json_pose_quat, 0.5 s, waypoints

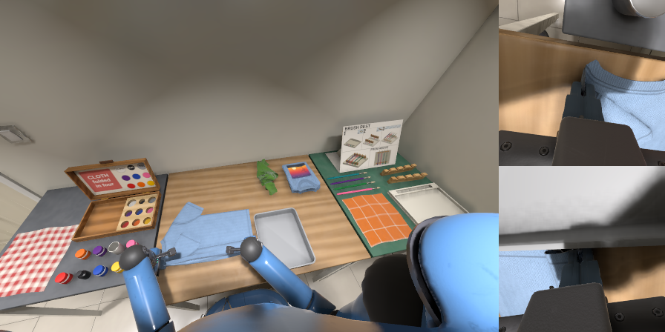R 334 -74 26, 25 -10 -96, -97 -4 -25, 5. L 340 327 25, 9 0 -100, 100 1 9, 4. Base. Camera 108 -14 845, 67 -12 -74, -18 -98 0
{"right": {"position": [0.334, -0.074, 0.026], "rotation": [0.053, -0.709, 0.692, -0.127], "gripper": 0.005}, "left": {"position": [0.340, 0.327, 0.025], "rotation": [0.032, 0.704, 0.709, 0.032], "gripper": 0.004}, "base": [0.000, 0.000, 0.000]}

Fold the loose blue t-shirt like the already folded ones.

{"right": {"rotation": [0.052, -0.709, 0.692, -0.128], "gripper": 0.023}, "left": {"position": [0.340, 0.328, 0.025], "rotation": [0.031, 0.704, 0.709, 0.031], "gripper": 0.022}}
